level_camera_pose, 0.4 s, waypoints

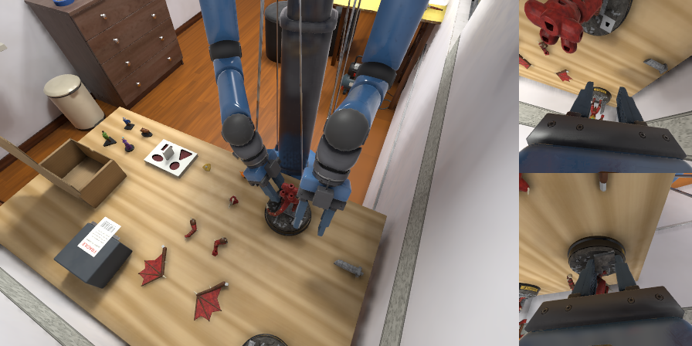R 27 630 364, 43 86 -27, 51 1 86, 35. L 88 532 223, -24 87 -43, 95 11 -30, 43. Base. Camera 687, -3 83 56, 100 4 0
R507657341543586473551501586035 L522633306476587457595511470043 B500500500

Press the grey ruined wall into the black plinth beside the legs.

R507660341542587474551501586000
